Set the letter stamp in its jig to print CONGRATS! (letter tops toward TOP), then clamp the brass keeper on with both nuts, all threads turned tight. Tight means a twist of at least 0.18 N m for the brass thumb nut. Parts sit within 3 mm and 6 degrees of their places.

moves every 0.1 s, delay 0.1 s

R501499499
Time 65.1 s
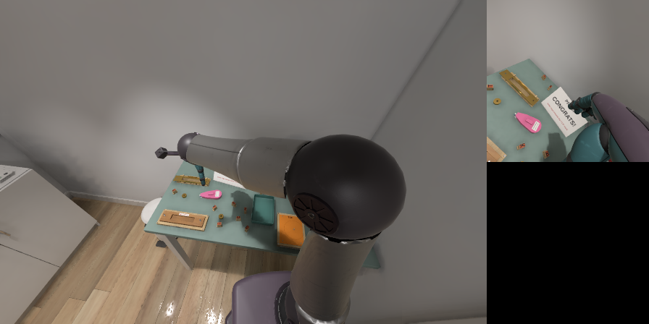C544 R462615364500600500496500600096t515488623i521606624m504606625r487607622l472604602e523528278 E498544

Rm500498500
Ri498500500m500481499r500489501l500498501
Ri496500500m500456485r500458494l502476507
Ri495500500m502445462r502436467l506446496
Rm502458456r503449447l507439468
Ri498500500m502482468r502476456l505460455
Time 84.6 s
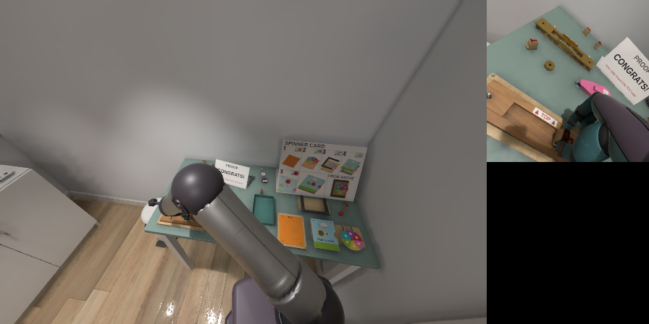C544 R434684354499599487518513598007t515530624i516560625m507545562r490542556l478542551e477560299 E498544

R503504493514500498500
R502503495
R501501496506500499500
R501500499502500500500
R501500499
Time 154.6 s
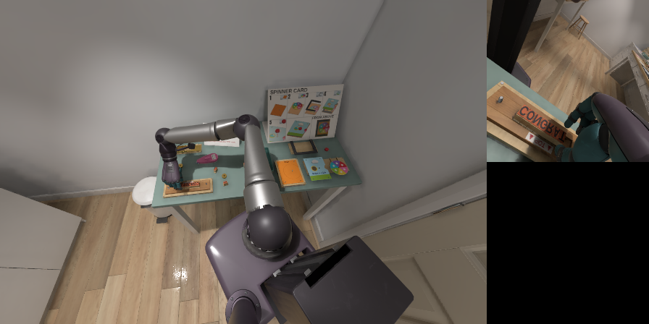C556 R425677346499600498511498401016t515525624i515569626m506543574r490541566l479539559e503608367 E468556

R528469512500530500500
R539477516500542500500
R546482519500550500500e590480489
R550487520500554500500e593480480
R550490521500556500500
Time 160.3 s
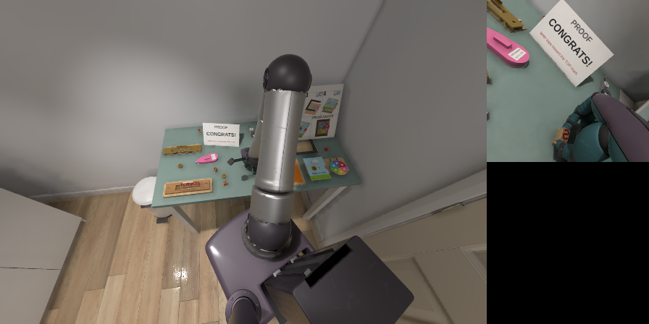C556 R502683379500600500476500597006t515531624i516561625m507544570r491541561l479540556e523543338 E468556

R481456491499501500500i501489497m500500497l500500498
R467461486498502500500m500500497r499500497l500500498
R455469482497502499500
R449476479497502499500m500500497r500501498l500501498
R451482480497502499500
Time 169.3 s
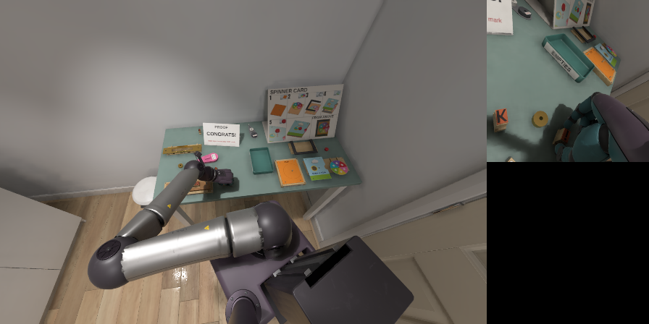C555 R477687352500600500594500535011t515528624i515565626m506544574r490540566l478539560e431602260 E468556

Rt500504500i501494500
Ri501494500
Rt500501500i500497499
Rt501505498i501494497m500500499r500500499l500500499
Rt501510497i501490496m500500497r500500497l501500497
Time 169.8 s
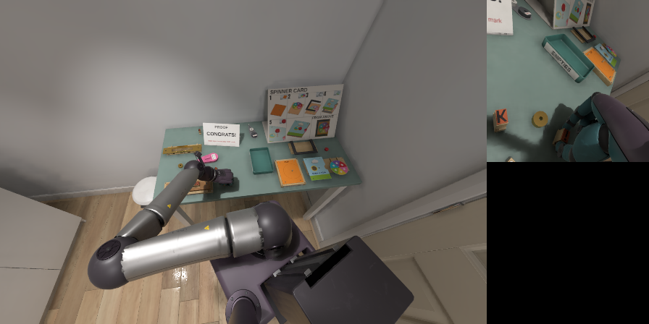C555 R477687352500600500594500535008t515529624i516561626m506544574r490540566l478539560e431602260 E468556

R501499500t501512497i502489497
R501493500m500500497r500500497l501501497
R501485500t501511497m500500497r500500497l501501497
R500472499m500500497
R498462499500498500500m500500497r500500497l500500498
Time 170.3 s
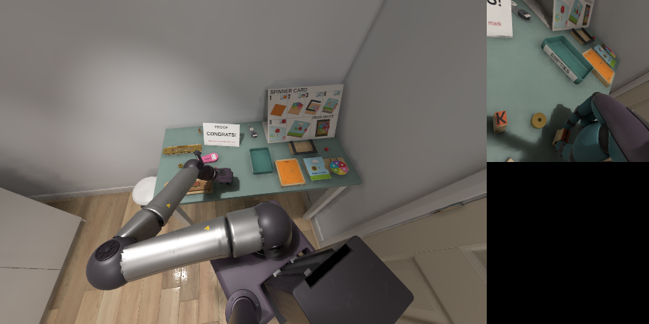C555 R477682352500600500594500535007t515530624i516560626m506544569r490540561l479540555e432600260 E468556

R488457498499491501500i501489496m500500497r500501497l500500498e509474481
R474457497499482502500
R455463495498471503500m500500497r500501498l500501498
R441470494497461504500
R430478493496454505500e524459476
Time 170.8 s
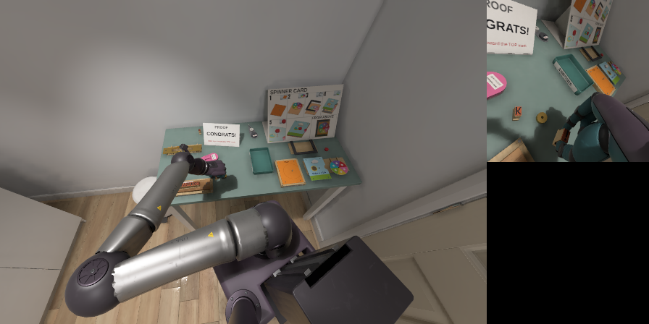C555 R464666351497600497579504561007t515530624i516560625m506544565r490541558l479541552e438586249 E468556

R424483493495451505500m500501498r500501499l500501499
R422489493494449504500
R422495493494450503500
R427503494494453502500m500500499r499501499
R436511495495459502500
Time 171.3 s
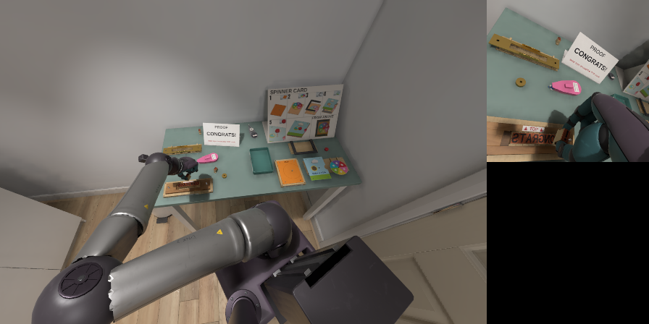C555 R434662348498599487524513596007t515530624i516560625m507545563r490542557l478542551e445571248 E468556

R453521496496470502500e497486529
R471529497498481502500
R487534498499491501500
R496535499
R500529500
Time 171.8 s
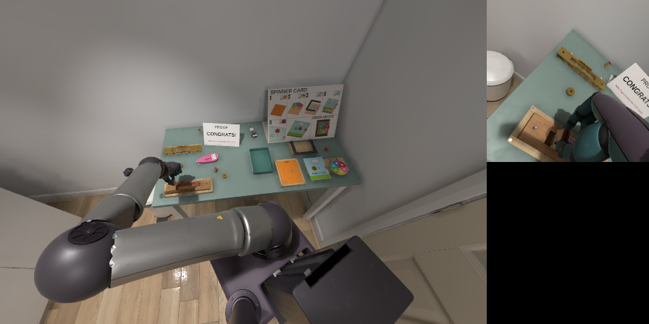C555 R417673346503598483488518598007t515530624i516560625m507545563r490543556l478542551e443566260 E468556

R502522500
R502512500
hold
hold
hold
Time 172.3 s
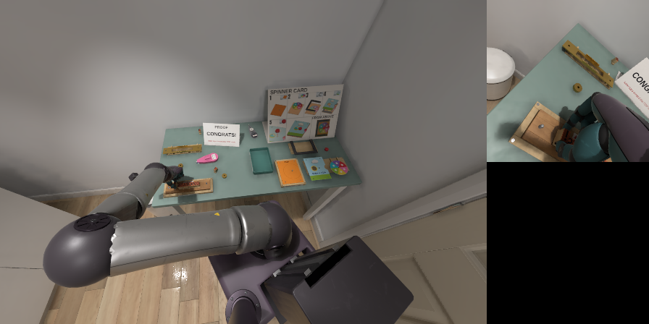C555 R417679346502598483488518598007t515530624i516560625m507545563r490543556l478542551e441568263 E468556

R503501500
R505502500
R505504501
R503504501
R501503502
R501502502
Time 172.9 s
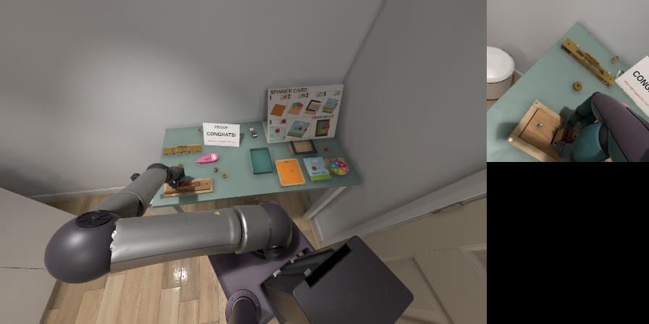C555 R418681347502598483488518598007t515530624i516560625m507545563r490543556l478542551e441568264 E468556

R502501500504500501500
R502502497509499501500
R502503495513499502500
R502504494514500502500
R502503496510500502500
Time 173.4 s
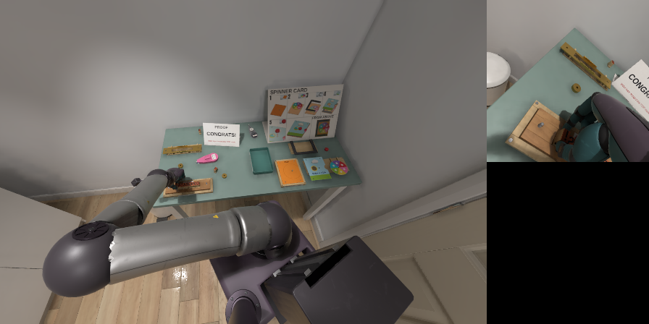C555 R418682346500600494488506599008t515530624i516560625m507545563r490543556l478542551e441571257 E468556

R502502497
R501501499502500500500
hold
hold
Rt502512497i502491497
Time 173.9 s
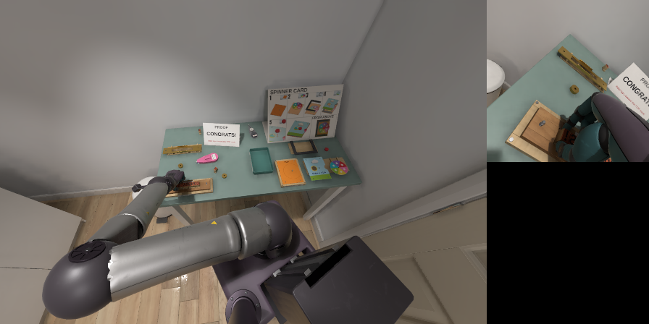C555 R418683346500600500488500599007t515530624i516560625m507545563r490543556l478542551e441574253 E468556

hold
Rt501509498i501493498
Rt500502499i500497499
Rt499498500i499500500
Rt500496500i500503500
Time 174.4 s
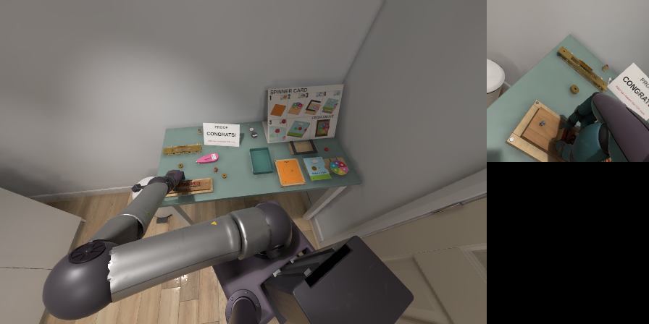C555 R418683346500600500488500599009t515529624i516561625m507545563r490543556l478542551e441574253 E468556

Rt500495500i500505500
R502499500i500504500
Rt500499500i499504500m500499503r500499502l500499502
Rm500500504r501497503l501498503
Ri500502500m500498506r500498506l501498505
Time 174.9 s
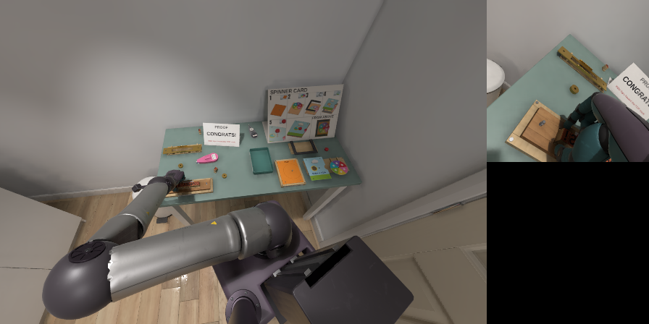C555 R418683346500600500488501599015t515525624i515567626m507544565r490541558l478541553e441574254 E468556

Ri500501500m500499507r500499504l500499503
Rm500499506r500500503l500500502
Rm500500505r500500502l500500502
R501498500r500500502
R501494500r500500502
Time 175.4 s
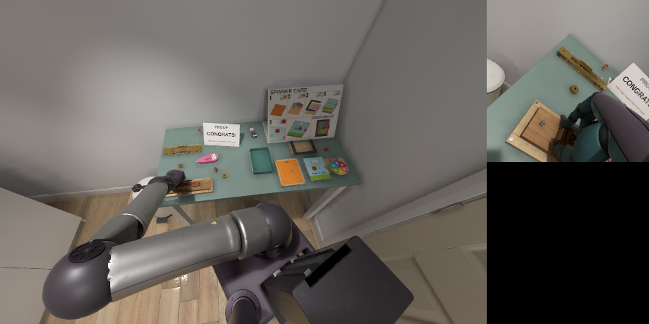C555 R418683346500600500488500599015t515525624i515568626m507543573r490540563l478539557e441574254 E468556

R501488500r500500502l500500502
R501481500r500500502
R501476499
R501477499r500500501l501500501
R502480499
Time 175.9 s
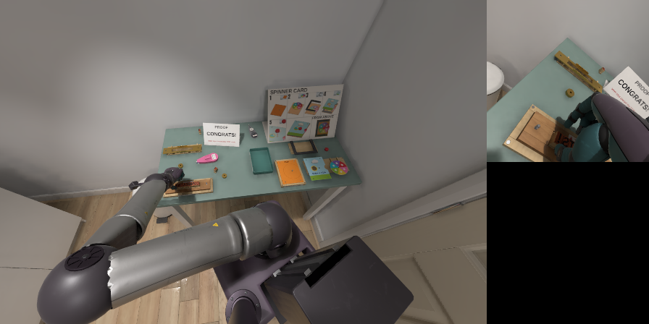C555 R418677346500600500488500599015t515525624i515568626m507543574r490540566l478539559e443572252 E468556

R502488500
R502494500
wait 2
R501499500
hold
Rt500496501i500506501m499500505
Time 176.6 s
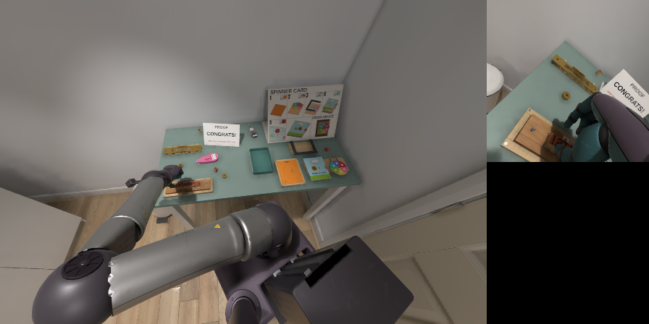C555 R418673346500600500488500599015t515525624i515568626m507543574r490540566l479539560e445570250 E468556

Rt499485502i501516502m498505523
Rt500472501i504528500m498528543
Rt500470499i506526499m500552545
Rt501476497i504518497m501558527
Ri505511497m501534507
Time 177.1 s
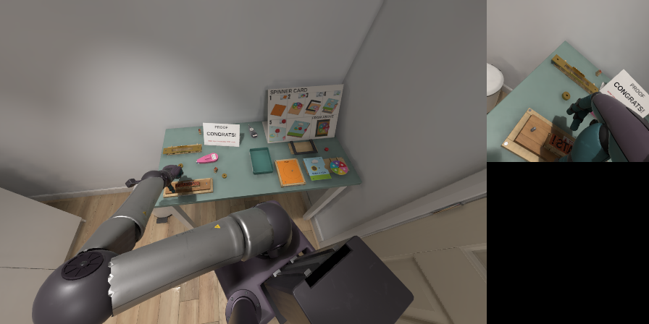C555 R418673346500600500488500599087t515493625i521601626m505589626r490540566l479539560e445570250 E468556

Rm501517500
hold
R501499501t500505501i501497500m500493500e499504498
R501495505t500511502i500491500m500489500
R499491513t500515501m500489499
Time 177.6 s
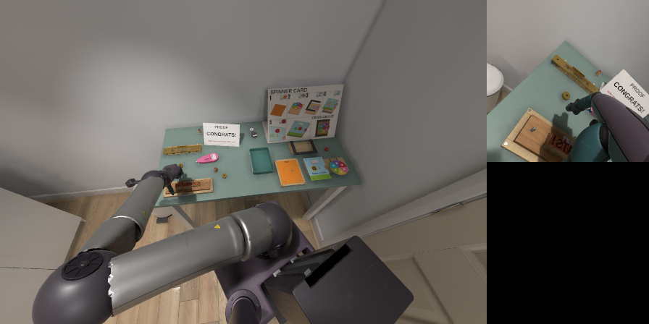C555 R418672346500600500488500599093t515491624i523598627m506600626r490540566l479539560e445570250 E468556

R498486529t500513500m500488500
R495483546t499510500i501494499m500488500
R494484563t499504499i500491499m500495500
R492487574t500505500i500497500m500496500e484503561
R492494579t500504500i500496500e484511566
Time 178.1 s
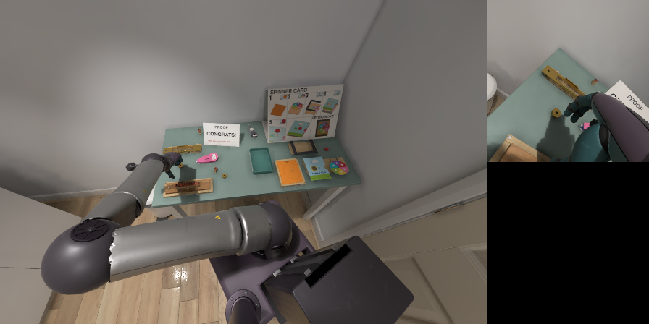C555 R416667363500600499488501599063t515507624i524585625m506585625r490540566l479539560e442568261 E468556

R492499580i500499500m500497500e486518567
R492505578i500497500m500499500e489523568
R493510575t500504500i500499500m500498500e492528565
R494516563t500501500i500499500m501500500e494531557
R495522549m500501500
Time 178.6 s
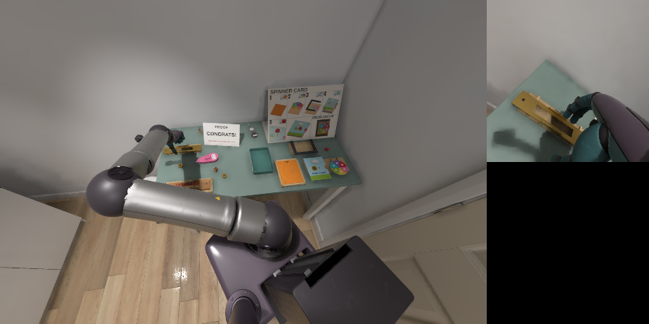C556 R412668396501600499488501599056t515512624i524584625m506582625r490540566l479539560e436576289 E468556

R497527529t500498500m500501500
R499530514
R500531504t500499500
R500529501501500501500
R501524499
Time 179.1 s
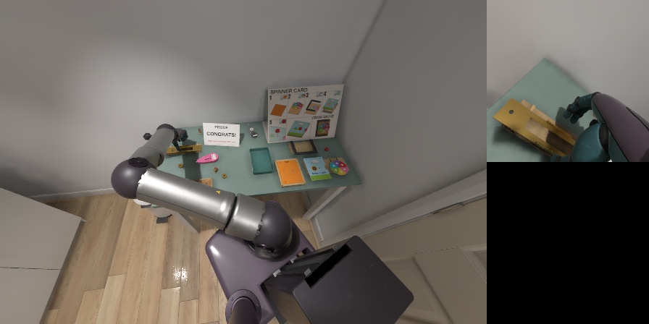C556 R411681407500600499488501599057t515511624i524583625m506583625r490540566l479539560e435588304 E468556

R501517499
hold
R501503500
hold
hold
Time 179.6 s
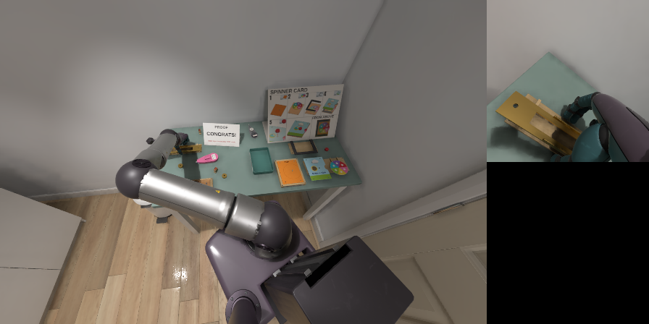C556 R411686407500600500488500599057t515511624i524583625m506583625r490540566l479539560e434590305 E468556

Rt500505500i500495500m500495500
hold
Ri500495500m500495500
Rt500504500i500495500m500495500
Rt500504500i500495500m500495500
Rt500504500i500495500m500495500
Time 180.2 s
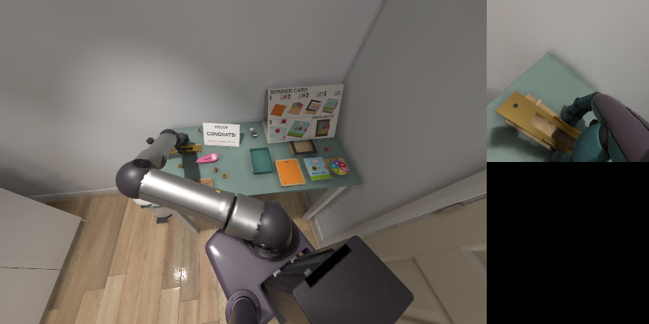C556 R411686407500600500488500599044t515517625i524576625m506576625r490540566l479539560e434590305 E468556

Rt500504500i500495500m500495500
Rt500499500i500495500m500495500
Rt500506499i500497499m500497499
Rt501519496i499493498m500493497r500500498l500500498
Rt503531491i499488497m500489495r500500497
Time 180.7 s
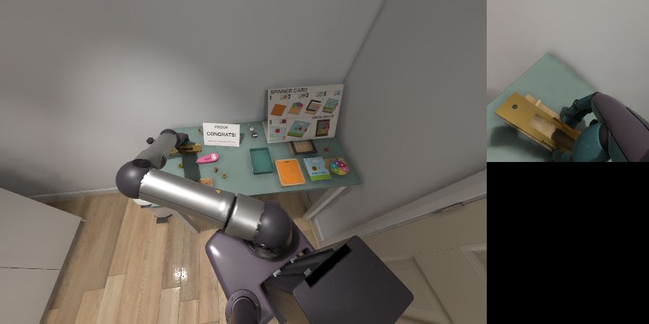C556 R411686407500600500488500599039t515518625i524571625m506572625r490540566l479539560e434590304 E468556

Rt503532490i498486496m499487495l501500497
R501495500t503532490i498484496m499485495r500500497
R501488500m499484495r500500497l501501498
R502476498l500500498
R503463494r500500497l500500498e502479487
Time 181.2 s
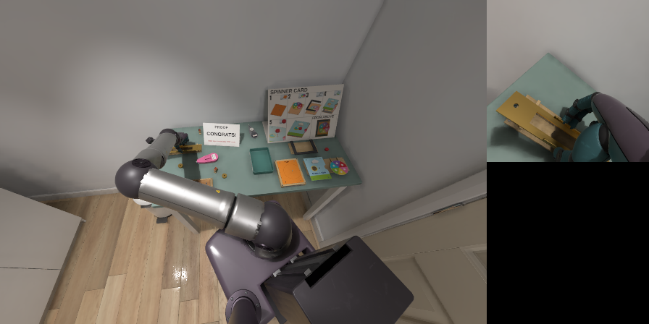C556 R411684407500600500488500599036t515521624i523572625m506572625r490540562l479540556e434590304 E468556

R507456483e503471477
R512456467i499484496r500501497l500501498
R518464448
R524473433
R527482423r500501498l500501498
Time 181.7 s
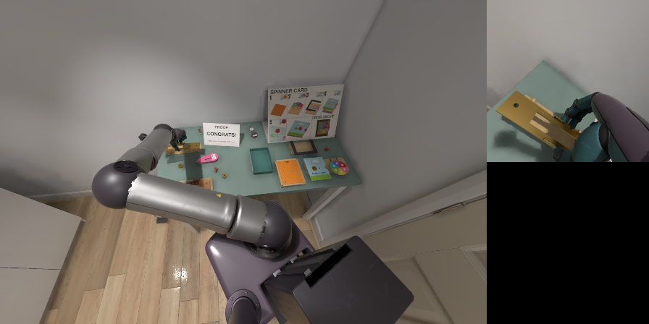C556 R416667391499600500488500599036t515521624i524572625m506572625r490541558l479541553e438572288 E468556

R529490419e519466435
R528497418
R528503419r499501499
R525510428
R522516442
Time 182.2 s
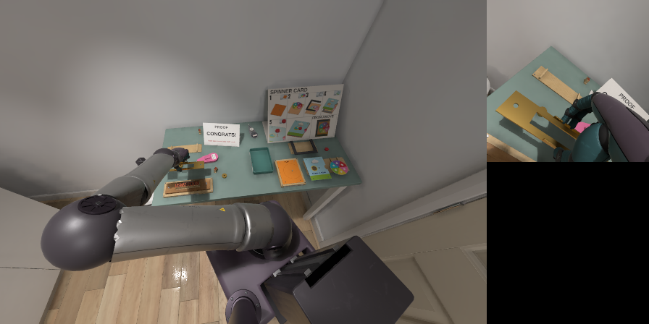C555 R427666358499600500488500599036t515521624i524572625m506572625r490542556l478542551e447559263 E468556

R515521460
R509524478
R504523491
R502519498
R501511500
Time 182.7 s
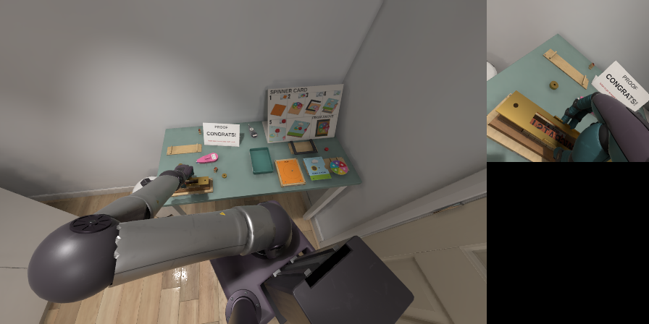C555 R431675347500600500488500599036t515521624i524572625m506572625r490542556l478542551e447559261 E468556

R501505500
hold
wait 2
R502500500
R502501500
R502503500501500500500
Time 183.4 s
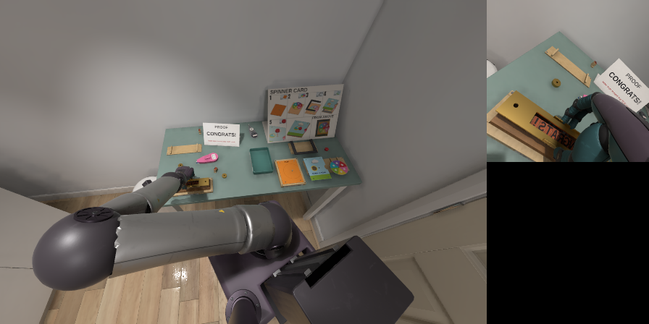C555 R431677347500600500488500599036t515521624i524572625m506572625r490542556l478542551e447559263 E468556

R502505501
R501505500
R501504500
R501502500
hold
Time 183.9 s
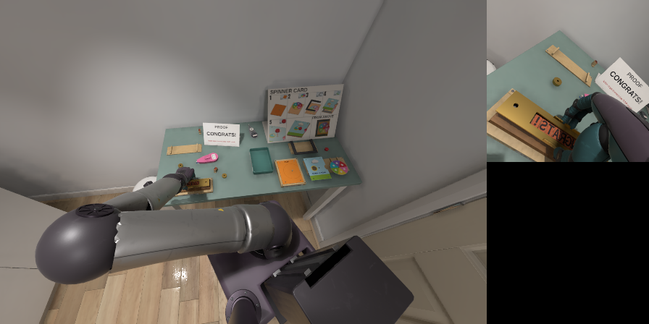C555 R431679347500600501488499599036t515521624i524572625m506572625r490542556l478542551e446560264 E468556

hold
hold
R501500499
R501502499499499500500
R501504500
R502506500
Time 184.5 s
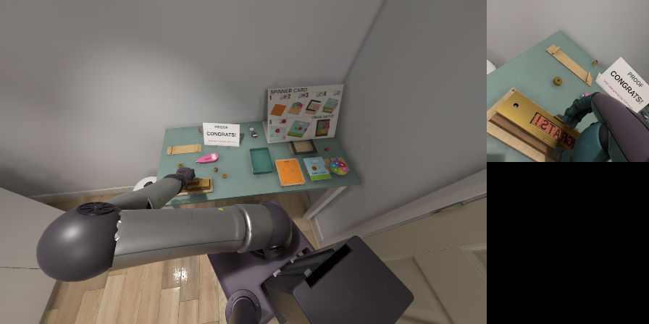C555 R431680347500600500487500599036t515521624i524572625m506572625r490542556l478542551e446560266 E468556

R502506500500500500500
R502506500
R501506500
R501505500
hold
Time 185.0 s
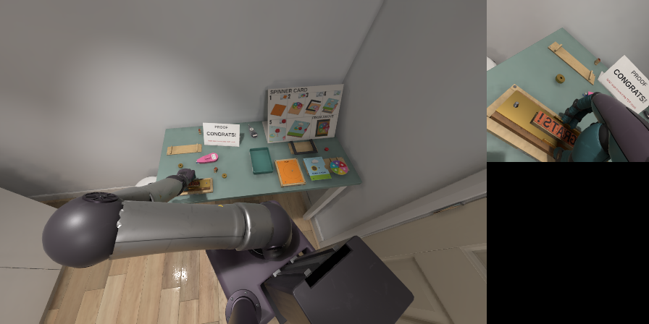C555 R431683347501600500487500599036t515521624i524572625m506572625r490542556l478542551e445560269 E468556

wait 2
R501501500t501516497i499492499m500492498
Rt500501500i500500501m500499500
Rt500498500i500502500m500502500
Rt500497500i500505500m500505500
Rt500493500i500510500m500509500r500499502l500499501
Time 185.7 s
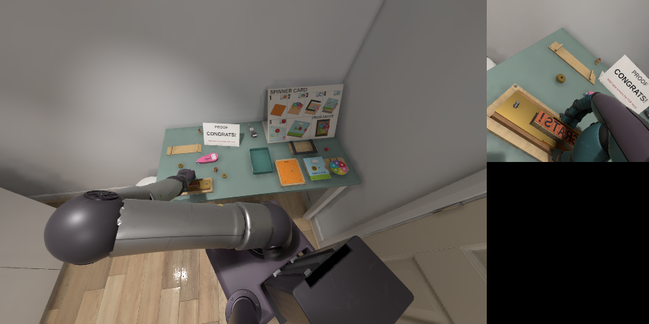C555 R430683348500600500487500599039t515518625i524571625m506572625r490542556l478542551e444560269 E468556

Ri500511500m500510500r500499506l500499504
Rt500496500i500505500m500510501r500499505l500499503
Rt500500499m500503500l501499505
Rt500502500i500498500m500499500r500500502l500500503
R502499499r500500502l500500503
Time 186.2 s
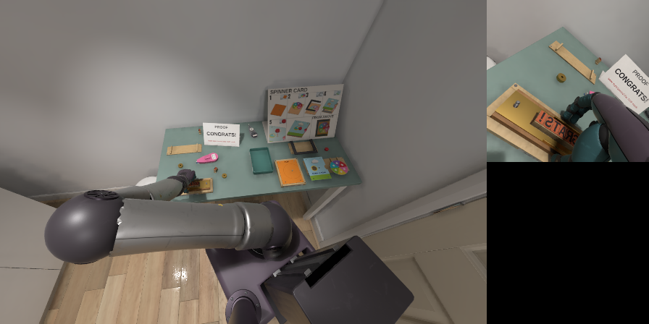C555 R431684347500600500487500599055t515512624i524581625m506583625r490541561l478540556e444561269 E468556

Rm500498500r500500502l500500502
Rr500500502
R501496500r500500502
R501490500r500500502l501500501
R501480500500499500500
R501469501500497500500l501499501
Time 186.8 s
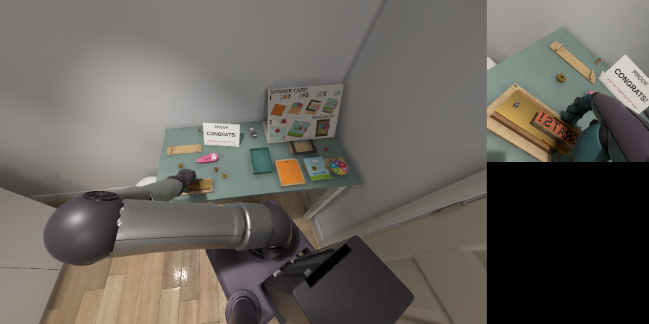C555 R431682347500600500487500599052t515513625i524580625m506581625r490541565l478540559e446560267 E468556

R500466504500490500500t500505500i500495500m500495500
R499470507500481500500
R497477511500474500500t500505500i500495500m500495500
R495485513500471500500i500499500m500499500
R494490512500471501500t501510498i500495499m500495499r500500499l500500499
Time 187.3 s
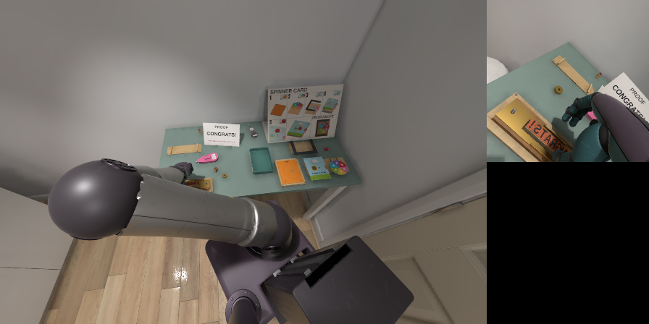C555 R430671350501600500465501594042t515518625i524575625m506575625r490541566l479539560e461542286 E468556

R493493511500471501500t500502500i500499500m500499500r500500501l500501500
R493494510500471501500t500499500l500500501
R494496511500469501500r500500501l500500501
R494497512499468501500
R494498513499467501500
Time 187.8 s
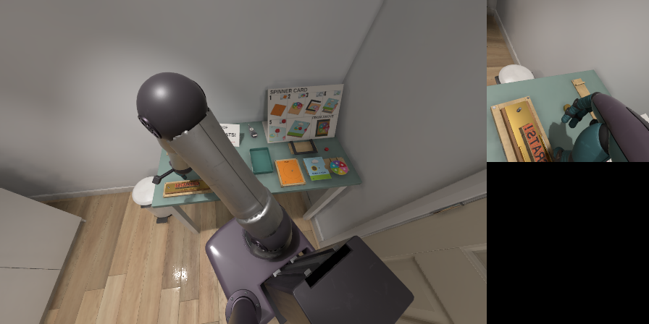C555 R427668354501600501432500573038t515520624i524574625m506574625r490541566l479539560e475537309 E468556

R494498513499466501500
R494499513499465501500
R494498514499463501500
R493499516499458501500e579561577
R491498519499452501500e574582574
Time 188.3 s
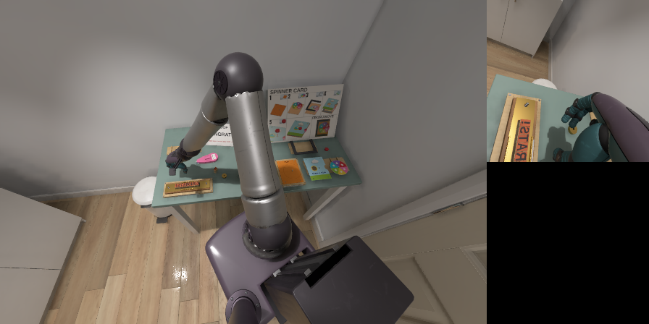C556 R424668359501600501405501530039t515519624i524574625m506574625r490541566l478539560e500545338 E468556

R490499522498447501500e557595565
R490500523498445501500
R490502522498444501500
R490503521499444501500
R489504520499444500500
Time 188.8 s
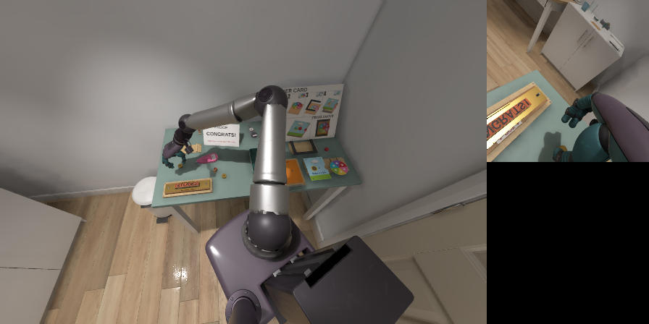C556 R419667368500600501410501456039t515519624i524574625m506574625r490541566l478539560e520580362 E468556

R489505520499444500500
R489509517499448499500
R491512515499455499500
R493518510500467499500
R496523505500479499500
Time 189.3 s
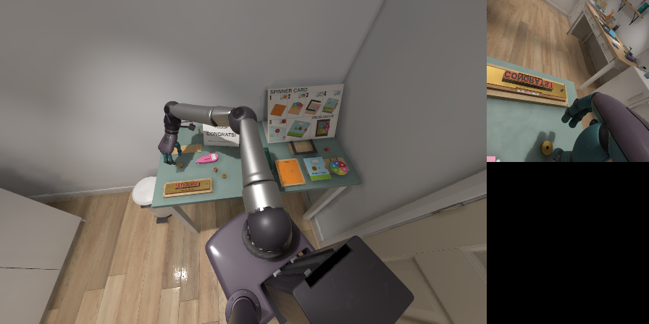C556 R415671378499600499472499404039t515519624i524574625m506574625r490541566l478539560e492601364 E468556

R498529501501489499500
R500532500
R500531499
R501530499
R501524499
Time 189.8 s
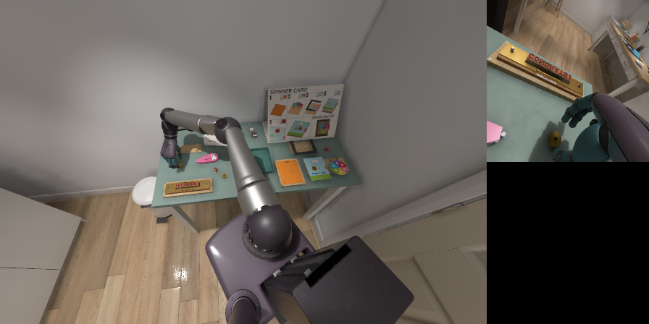C556 R414682379500600500486500401039t515519624i524574625m506574625r490541566l478539560e486608362 E468556

R501518499e495516499
R501510499
hold
hold
Rt500504500i500497500m500497500
